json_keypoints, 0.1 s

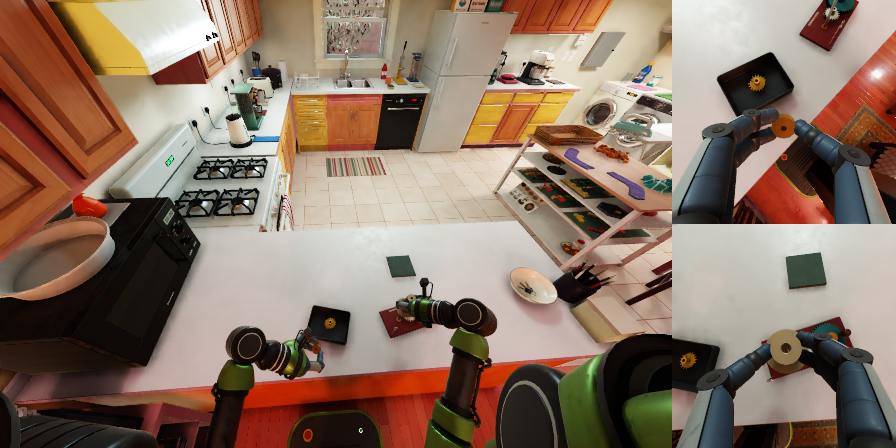R 439 -261 1102, 57 0 -82, 0 -100 0, 24, tips 0 -19 145, 12 21 146, -12 22 147. L 322 51 1079, 36 -45 -82, -76 -65 2, 15, tips 0 18 145, 12 -14 145, -12 -14 145. Base. Camera 127 10 1808, 69 -5 -72, -6 -100 1
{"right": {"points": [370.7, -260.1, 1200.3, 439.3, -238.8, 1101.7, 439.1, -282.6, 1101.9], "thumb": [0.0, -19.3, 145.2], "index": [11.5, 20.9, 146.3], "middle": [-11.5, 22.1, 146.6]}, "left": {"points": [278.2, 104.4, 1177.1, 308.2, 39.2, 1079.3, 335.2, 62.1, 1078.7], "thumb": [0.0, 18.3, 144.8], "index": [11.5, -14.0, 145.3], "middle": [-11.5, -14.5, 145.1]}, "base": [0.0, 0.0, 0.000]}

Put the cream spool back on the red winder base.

{"right": {"points": [371.1, -260.0, 1192.4, 439.7, -246.0, 1093.8, 439.5, -275.2, 1093.9], "thumb": [0.0, -5.4, 140.2], "index": [11.5, 11.2, 143.0], "middle": [-11.5, 10.4, 142.8]}, "left": {"points": [278.2, 104.3, 1177.4, 313.8, 43.9, 1079.5, 329.6, 57.2, 1079.2], "thumb": [0.0, 8.8, 141.3], "index": [11.5, -5.5, 141.8], "middle": [-11.5, -7.1, 142.2]}, "base": [0.0, -0.1, 0.000]}
